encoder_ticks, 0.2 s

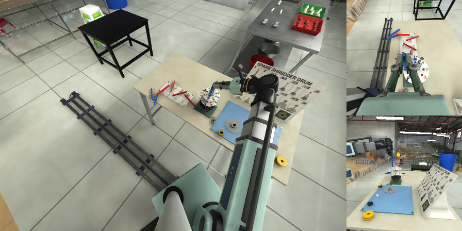R joints -34 102 56 56 58 -86 106, 441 494 302, -33 80 -50, 92 38 0, 7. Torso joints 668. Base. Camera -10 226 783, 26 42 -87, 85 -53 0
1663,3205,56,56,2708,1067,3250,7,668,0,0,2048

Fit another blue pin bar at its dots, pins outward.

1663,3199,56,56,2710,1069,3243,0,668,0,0,2048
